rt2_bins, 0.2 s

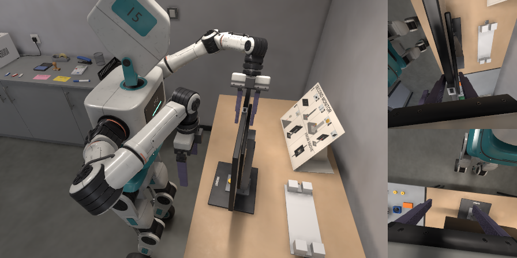R 330 -220 341, 0 0 -100, 0 100 0, 128. L 489 -16 397, -3 -43 -90, 100 -5 -1, 42. Base. Camera 481 -749 965, -18 74 -65, 98 22 -2

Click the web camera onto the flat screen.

0 128 128 128 128 128 128 0 128 128 144 128 128 128 172 128 128 128
